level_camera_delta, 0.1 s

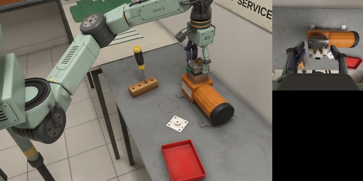R 166 508 724, 1 100 0, 35 0 -94, 80. Base. Camera 665, -7 64 76, 99 11 0

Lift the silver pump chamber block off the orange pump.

R500523500500500500500 B500500500
